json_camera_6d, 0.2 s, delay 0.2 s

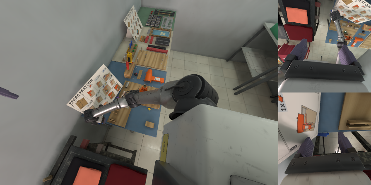R -335 237 789, 1 45 89, 99 10 -6, 74. L -328 49 196, 0 46 89, 26 -86 44, 94. Base. Head -75 63. Camera 1717, 0 -46 -89
{"right": {"position": [-0.335, 0.237, 0.789], "rotation": [0.115, -0.889, 0.444, 0.993, 0.098, -0.062], "gripper": 0.074}, "left": {"position": [-0.328, 0.049, 0.196], "rotation": [-0.966, -0.230, 0.118, 0.259, -0.859, 0.442], "gripper": 0.094}, "base": [0.000, 0.000, 0.000], "head": [-1.309, 1.096]}

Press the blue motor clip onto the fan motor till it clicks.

{"right": {"position": [-0.357, 0.245, 0.791], "rotation": [0.021, -0.886, 0.464, 1.000, 0.021, -0.005], "gripper": 0.076}, "left": {"position": [-0.328, 0.051, 0.197], "rotation": [-0.966, -0.230, 0.120, 0.259, -0.859, 0.442], "gripper": 0.094}, "base": [0.000, 0.000, 0.001], "head": [-1.306, 1.095]}
